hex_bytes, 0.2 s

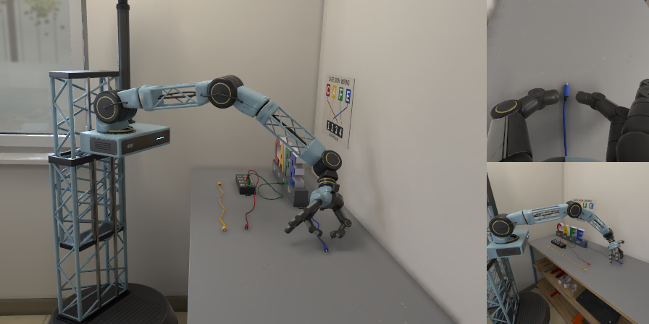R 300 585 1402, -8 71 -70, -99 -13 -2, 26, tips 0 -26 158, 30 125 157, 0 24 160, -30 124 157. Base. Camera 630, 1 24 97, 100 -4 0

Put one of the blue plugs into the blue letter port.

7AF7F185B80A8007EED45800800800800800800800800800800800800800800800
